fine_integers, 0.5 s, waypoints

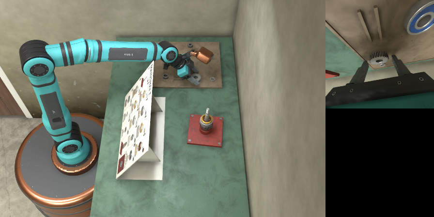R 720 210 33, 62 2 -79, -3 100 0, 67. Base. Camera 653 -892 1399, -5 55 -83, 100 4 -4
71965,20973,3291,-374,24769,153,6670,0,0,0

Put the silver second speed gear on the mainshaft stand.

71985,20983,3197,-239,24777,102,2670,-6,1,1
